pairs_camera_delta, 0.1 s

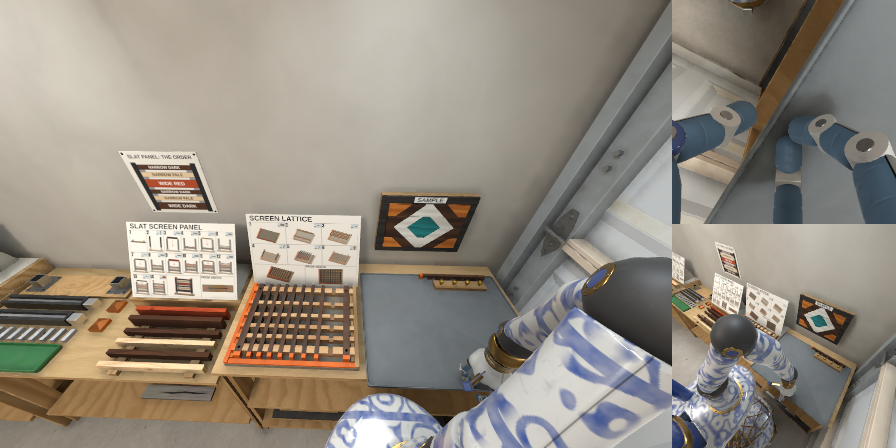R 383 442 619, 0 80 59, 4 -59 80, 18, tips 0 -29 147, 8 8 147, -8 8 148. Base. Camera 748, 0 -80 -60

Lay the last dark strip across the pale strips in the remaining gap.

position x=+0 y=-8 z=-4 grip=-4 thumb thumb_x=+0 thumb_y=+0 thumb_z=-1 index index_x=-1 index_y=-3 index_z=-1 middle middle_x=+0 middle_y=-3 middle_z=-1 | base forward=+0 left=+0 turn_left=+0.0
